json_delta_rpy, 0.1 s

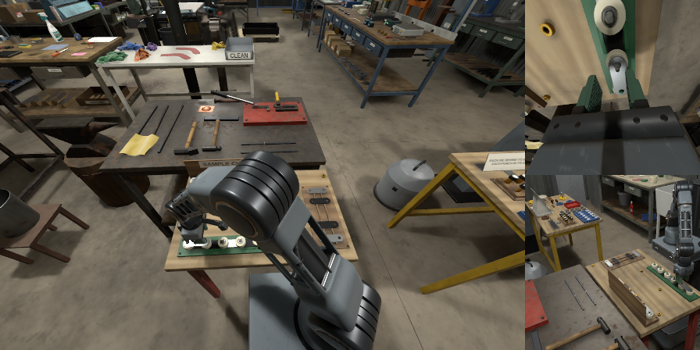R 316 367 84, 0 -1 -100, -100 0 0, 39. Base. Camera 18 164 724, 66 -3 -75, -5 -100 0

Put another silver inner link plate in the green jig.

{"arm": {"position": {"x": 11.4, "y": -24.6, "z": 1.0}, "grip": 0.46}}
